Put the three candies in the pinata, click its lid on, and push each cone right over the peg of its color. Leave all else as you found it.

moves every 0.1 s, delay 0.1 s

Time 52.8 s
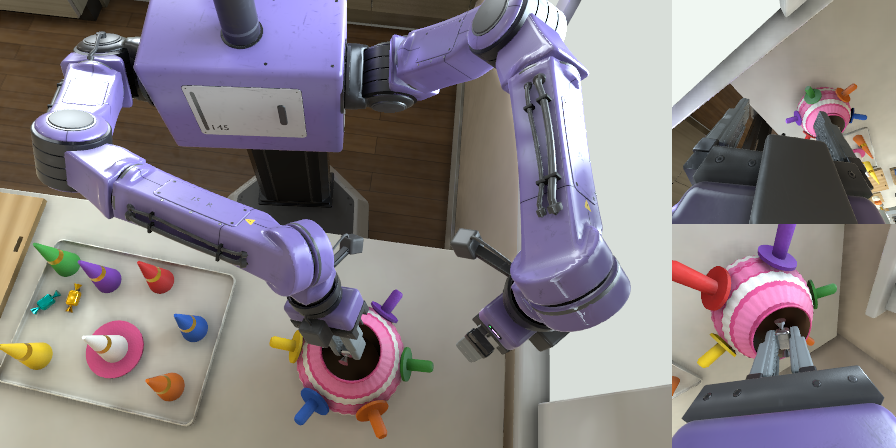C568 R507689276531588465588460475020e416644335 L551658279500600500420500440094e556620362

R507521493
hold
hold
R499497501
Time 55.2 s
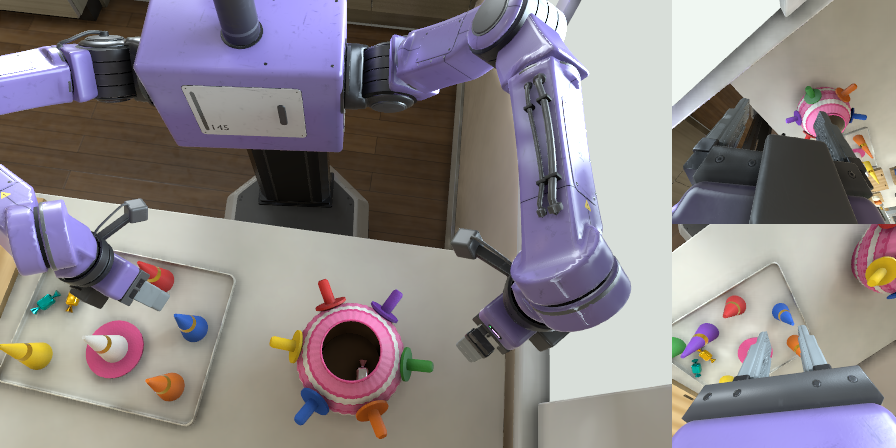C568 R428686297524597495584477451040e353643356 L551658279500600500420500440094e556620362

R434506516511504502500
R435508515510504502500
R437515515511504502500
R440523515511504503500
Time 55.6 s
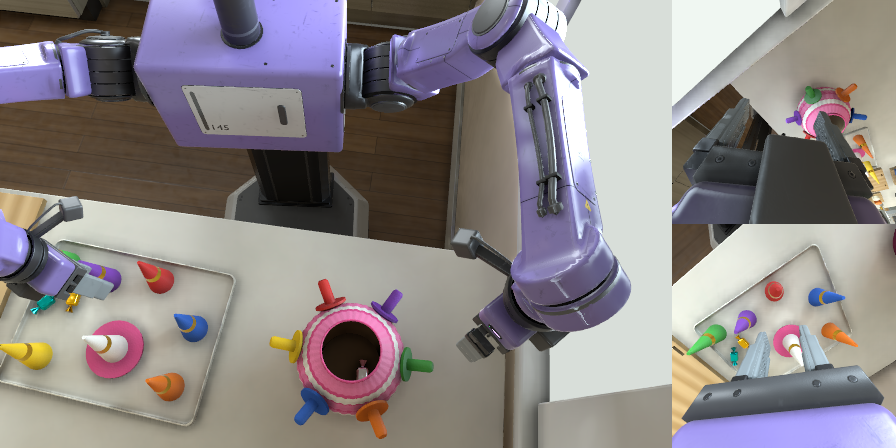C568 R405688303522597505582485445043e343647366 L551658279500600500420500440094e556620362

R449536513511504503500
R460545510510503504500
R472546507509503504500
R482539505506502503500
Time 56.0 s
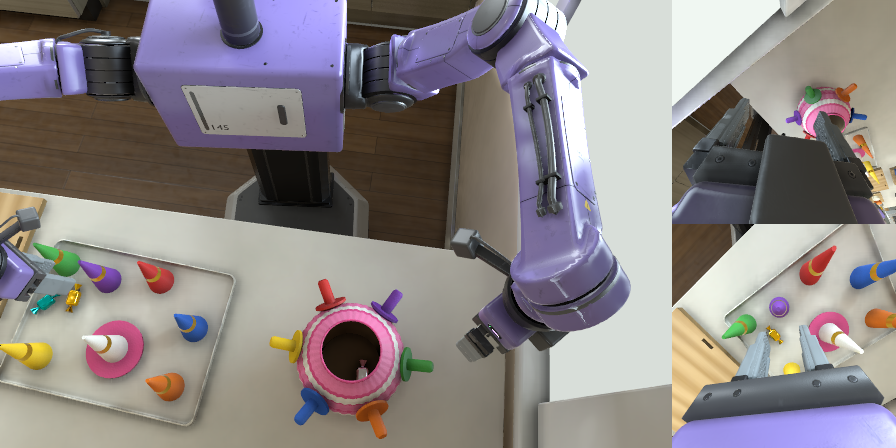C568 R386698308520597516579494439043e337654373 L551658280500600500420500440094e556620362

R490524503
R496511502501501501500
hold
hold
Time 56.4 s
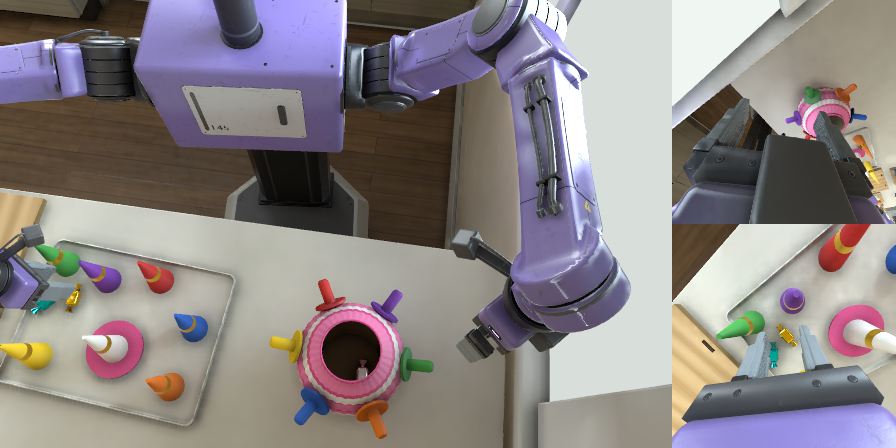C568 R382709309518596521578499438043e336657373 L551658279500600500420500440094e556620362

hold
R500511499501499500500
R500522498
R499534498
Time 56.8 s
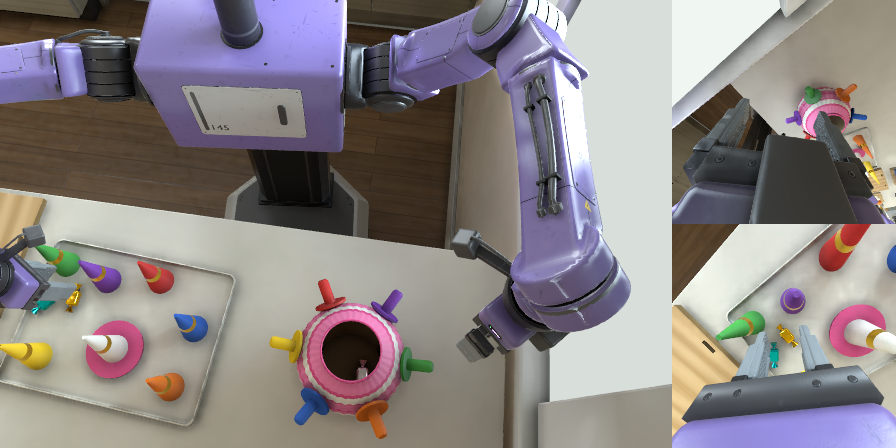C568 R382710309517596521578500438043e336657373 L551658279500600500420500440094e556620362

R499537499
R500534500
R500527500
R500516500
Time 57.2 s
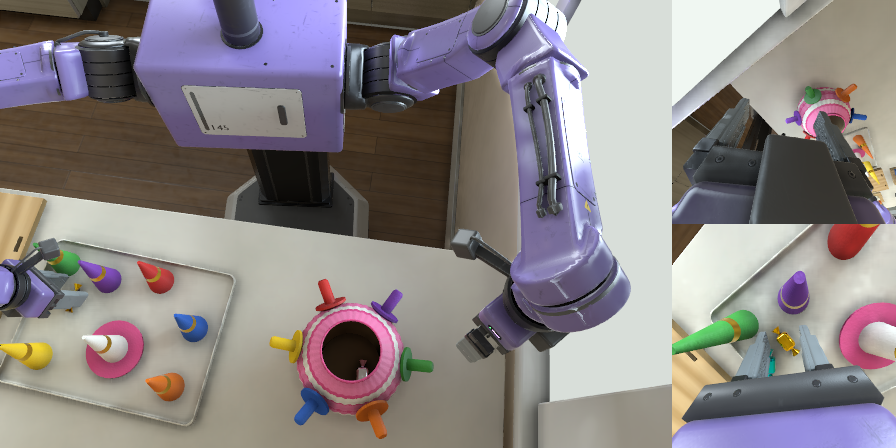C568 R381720308517596522578500438043e336660371 L551658279500600500420500440094e556620362

R500507500
hold
R500500500500500500497
R500500500500500500496
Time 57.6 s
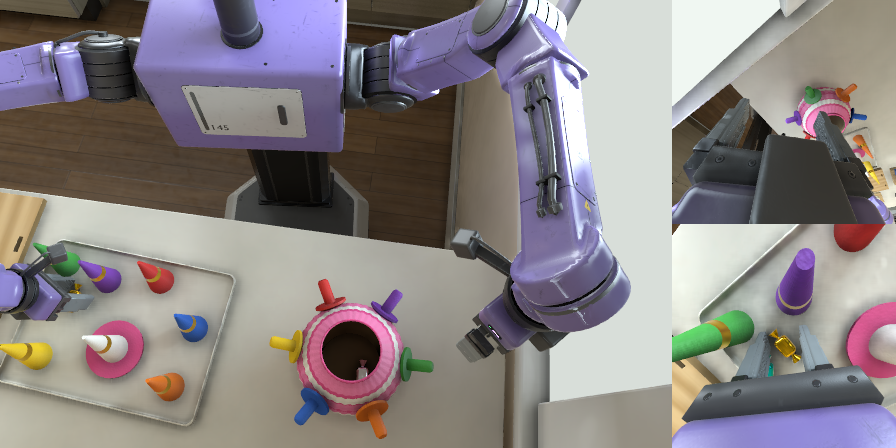C568 R382726308517596522578500438043e336662371 L551658279500600500420500440094e556620362

hold
R500500500500500500497
hold
R500499500500500500497
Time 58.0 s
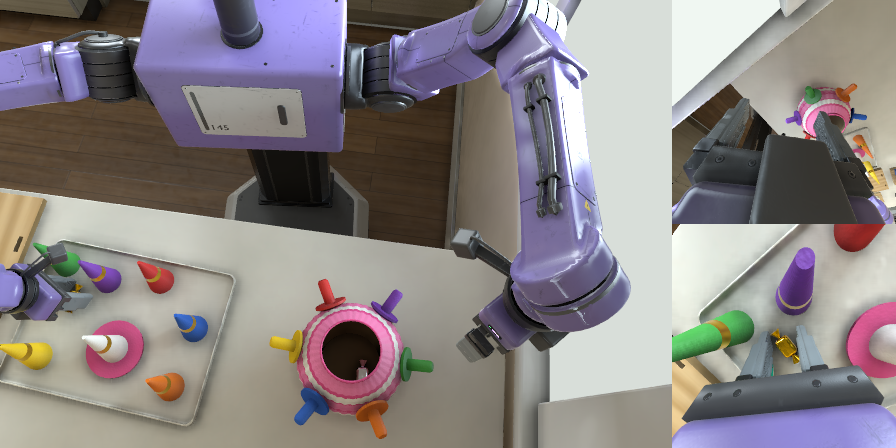C568 R382726308517596522578500438036e336662371 L551658279500600500420500440094e556620362

hold
R500499500500500500497
hold
R500500500500500500497
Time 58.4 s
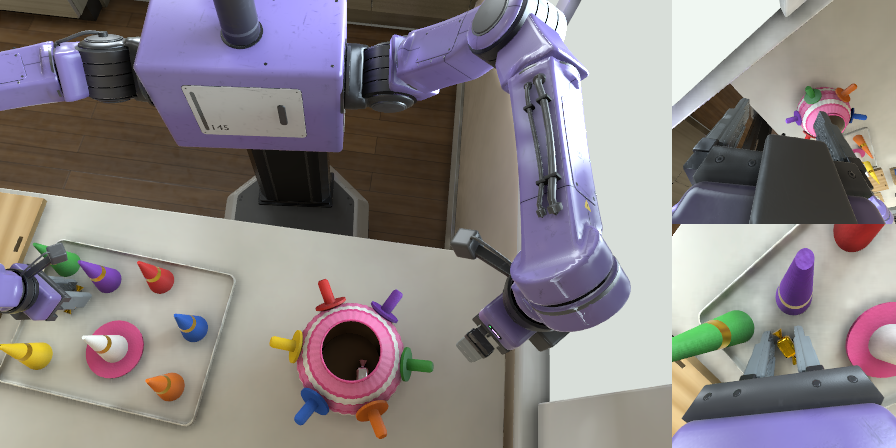C568 R381726308517596522578500438030e336661371 L551658279500600500420500440094e556620362

hold
R500500500500500500497
hold
R500500501500500500497
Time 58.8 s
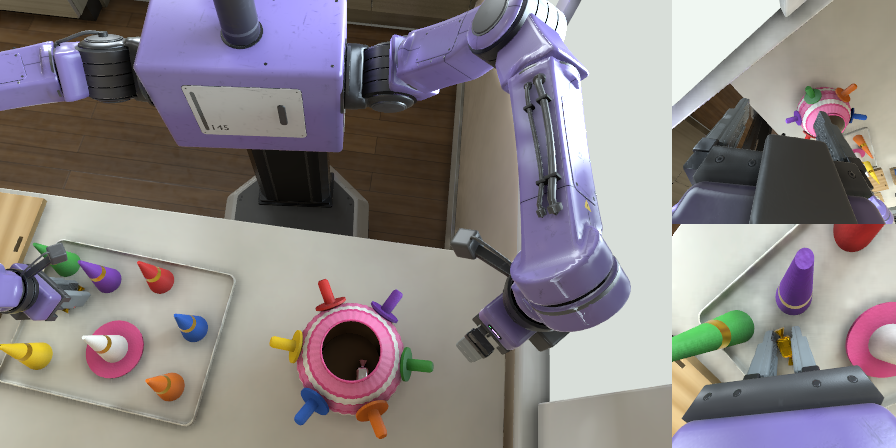C568 R381726308517596522578500438024e336661371 L551658279500600500420500440094e556620362

hold
R500500500500500500497
R500500500
hold
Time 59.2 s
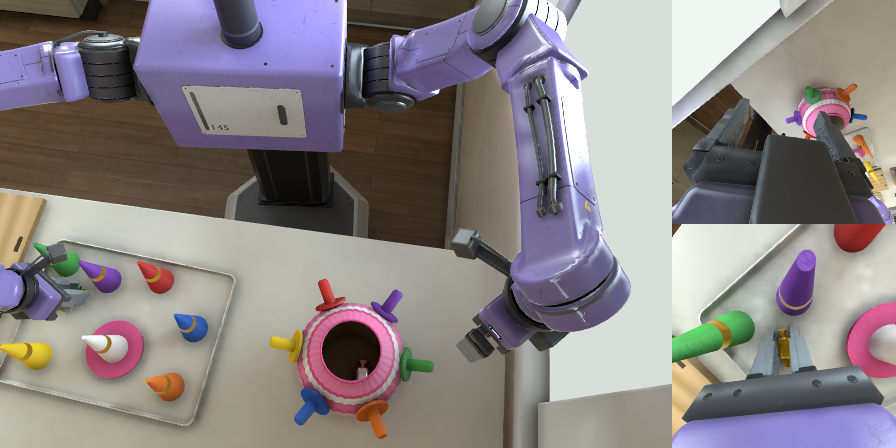C568 R381726308517596522578500438019e336662371 L551658279500600500420500440094e556620362

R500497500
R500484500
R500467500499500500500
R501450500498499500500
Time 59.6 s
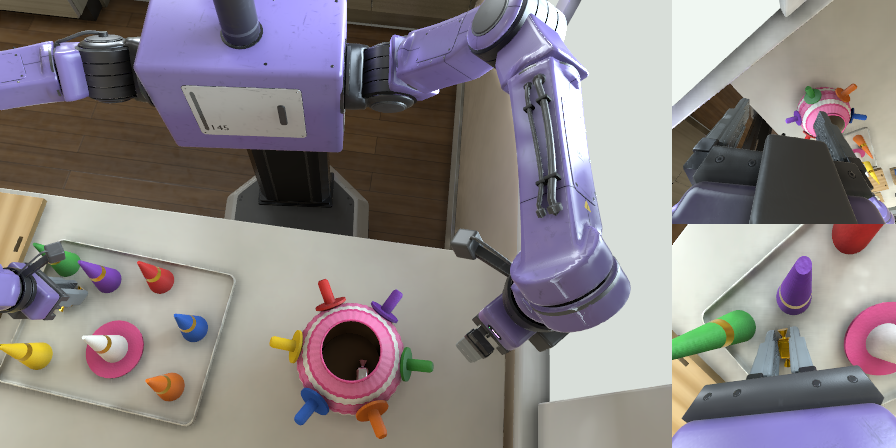C568 R381723308517596522578500438019e336661371 L551658279500600500420500440094e556620362

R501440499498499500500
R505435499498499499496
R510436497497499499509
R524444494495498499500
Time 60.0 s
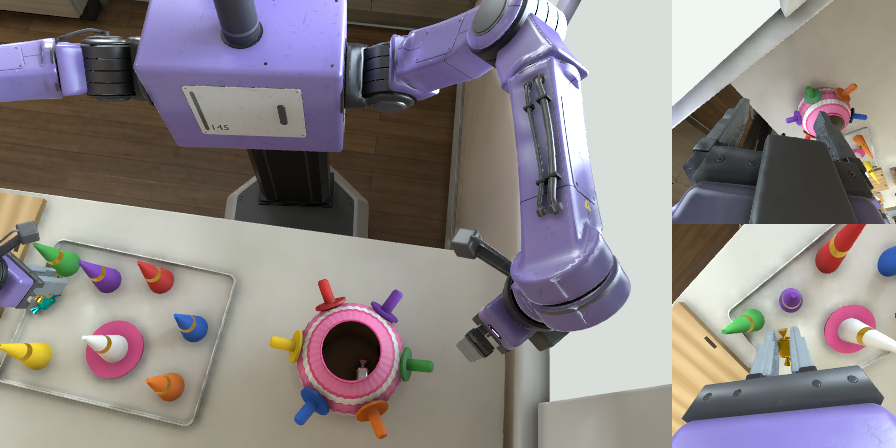C568 R382702308518596519579498439019e337655373 L551658279500600500420500440094e556620362

R539454491493497498500
R553468489492496498497
R561479487491496498496
R565488486491496498509
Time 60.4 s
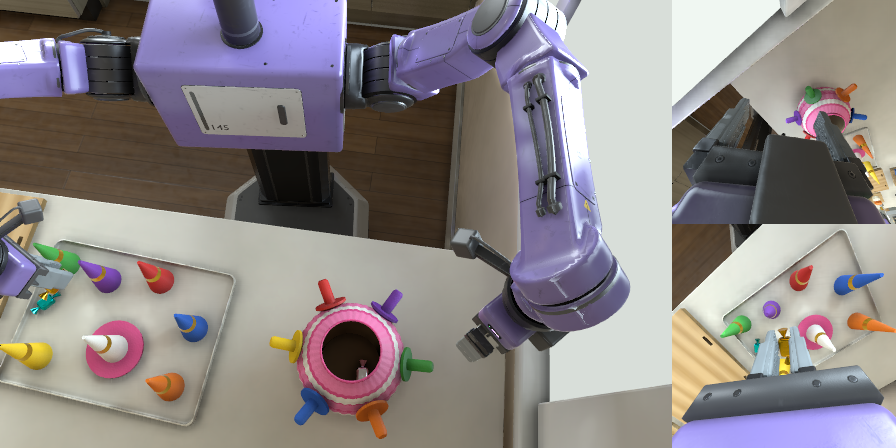C568 R393687305519597513581492442019e341647370 L551658279500600500420500440094e556620362

R566490485490496497500
R566491486490496497500
R566491486490496497500
R566491486490496497500
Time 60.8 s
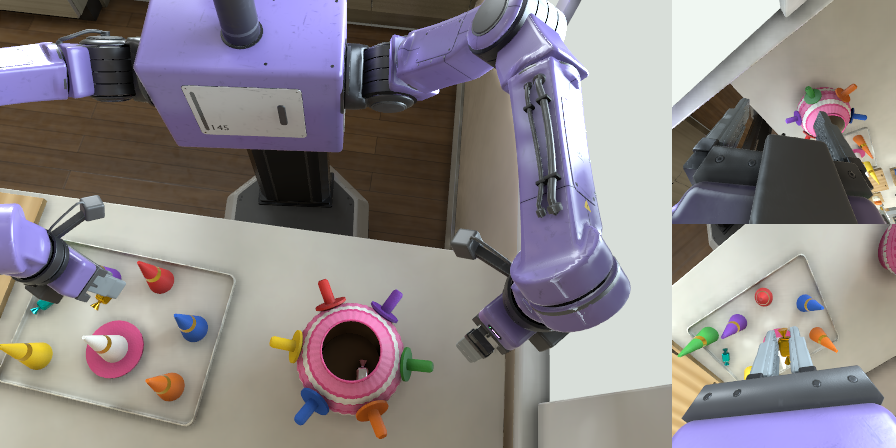C568 R416683300520598503584485447019e350642360 L551658279500600500420500440094e556620362

R566491485490497497500
R566490485490497497500
R566490485490496497500
R566490485490496497500
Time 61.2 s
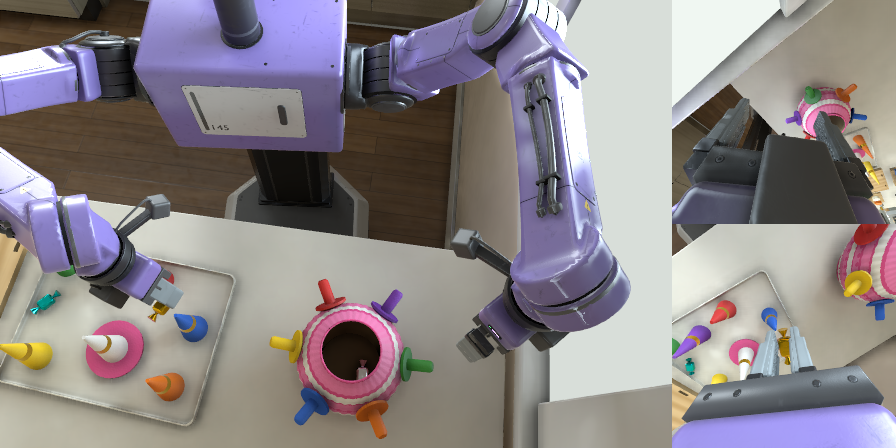C568 R442679295522597492585476454019e362637351 L551658279500600500420500440094e556620362

R567490485490496497500
R566490485489496497500
R566490485489496497500
R566493485489496497500
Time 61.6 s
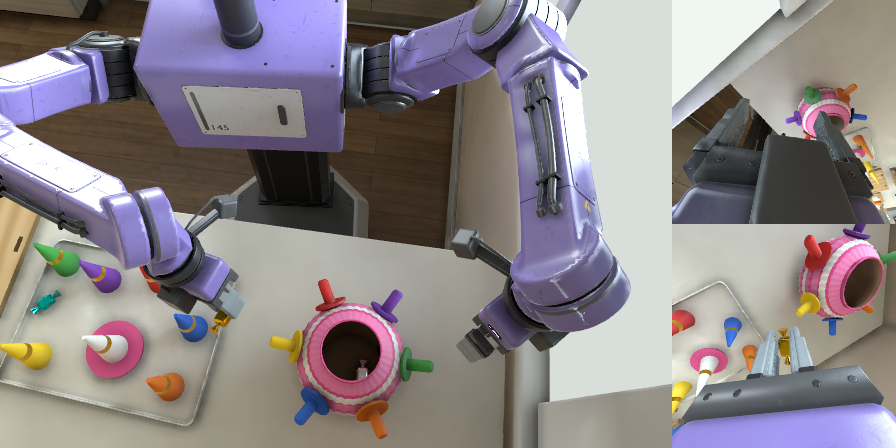C568 R466675290526595481587469462019e379634344 L551658279500600500420500440094e556620362

R567496485490497497500
R566503484490497498500
R563509484490497498500
R553513486490497498500
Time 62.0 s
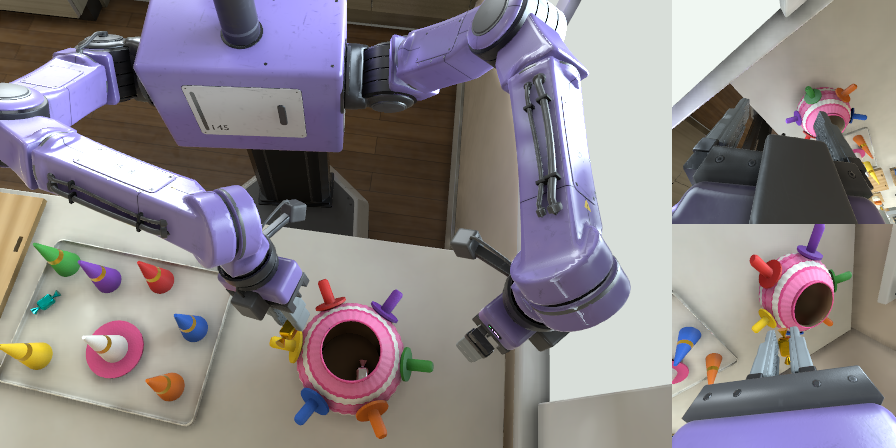C568 R489674284529592472588463469019e397634339 L551658279500600500420500440094e556620362

R541512489492497498500
R524508493495498499500
hold
R502501498
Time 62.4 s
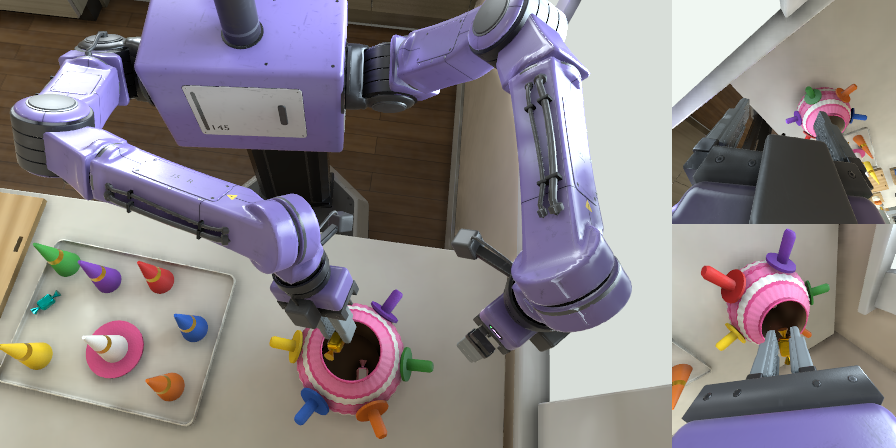C568 R503678281531589466588460475019e411638338 L552658279500600500420500440094e556620362

hold
hold
R504513494
R509526488
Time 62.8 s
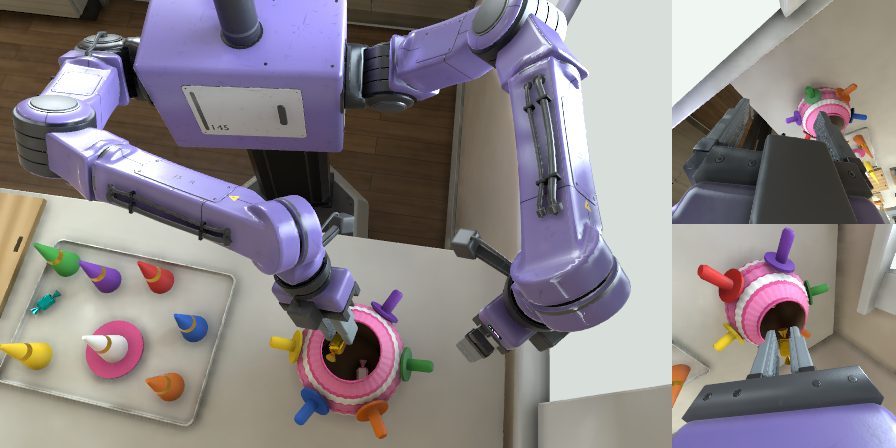C568 R503678281531589465588460475019e411638337 L551658279500600500420500440094e556620362

R513538483
R515541482
R513539484
R511532488499500500515
